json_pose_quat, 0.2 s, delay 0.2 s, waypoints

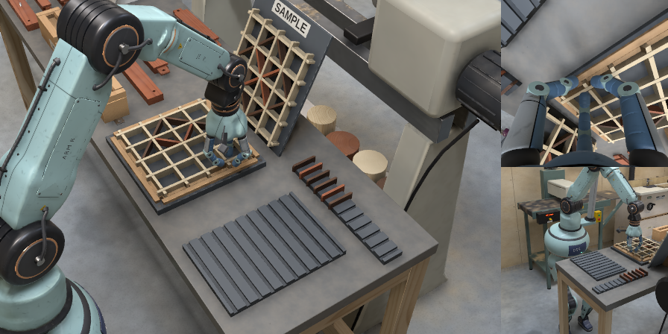R 457 125 70, 1 0 -100, -41 91 -1, 22, tips 0 -19 147, 16 9 147, -16 10 147. Base. Camera -65 -781 1092, 38 59 -71, 84 -55 -1
{"arm": {"position": [0.457, 0.125, 0.070], "rotation": [0.006, -0.210, 0.978, -0.002], "gripper": 0.022, "thumb": [0.000, -0.019, 0.147], "index": [0.016, 0.009, 0.147], "middle": [-0.016, 0.010, 0.147]}, "base": [0.000, 0.000, 0.000]}

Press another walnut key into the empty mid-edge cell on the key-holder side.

{"arm": {"position": [0.487, 0.087, 0.070], "rotation": [0.006, -0.171, 0.985, -0.008], "gripper": 0.021, "thumb": [0.000, -0.018, 0.146], "index": [0.016, 0.010, 0.147], "middle": [-0.016, 0.010, 0.146]}, "base": [0.000, 0.000, -0.001]}
